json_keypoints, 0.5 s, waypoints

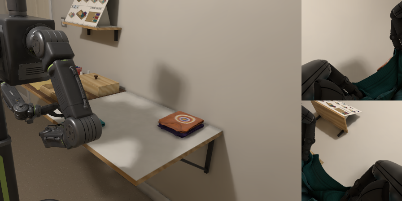R 239 -61 827, 69 33 -64, 58 27 77, 0, tips 12 44 101, 18 36 103, 5 48 110, -11 38 102, -23 40 92. L 246 67 827, 69 -34 -64, -58 28 -77, 0, tips 12 -41 102, 19 -46 107, 3 -41 105, -11 -38 102, -23 -40 91. Base. Camera -318 -1037 1385, 69 63 -35, 69 -72 7
{"right": {"points": [155.8, -100.5, 904.3, 232.8, -63.3, 819.6, 244.5, -57.9, 834.9], "thumb": [11.8, 43.9, 101.3], "index": [17.9, 36.3, 103.4], "middle": [4.8, 48.4, 109.8], "ring": [-10.9, 38.4, 101.7], "little": [-22.8, 40.2, 91.9]}, "left": {"points": [163.5, 107.4, 904.6, 240.1, 69.4, 819.8, 251.7, 63.8, 835.1], "thumb": [12.4, -41.4, 102.3], "index": [19.3, -46.4, 106.7], "middle": [2.7, -40.5, 104.6], "ring": [-10.8, -37.8, 101.7], "little": [-23.4, -40.0, 91.3]}, "base": [0.0, 0.0, 0.000]}

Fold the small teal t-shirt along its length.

{"right": {"points": [224.3, -98.5, 965.5, 281.2, -64.0, 865.1, 295.4, -57.3, 877.5], "thumb": [14.8, 55.0, 95.9], "index": [15.9, 29.2, 100.0], "middle": [4.4, 33.0, 102.3], "little": [-23.1, 40.5, 91.9]}, "left": {"points": [231.9, 104.0, 965.7, 287.7, 69.4, 864.8, 301.9, 62.4, 877.0], "thumb": [18.6, -73.0, 79.4], "index": [14.8, -17.7, 91.4], "middle": [4.4, -30.7, 98.3], "ring": [-10.8, -37.7, 101.6], "little": [-23.3, -39.9, 91.3]}, "base": [0.2, 0.0, 0.000]}
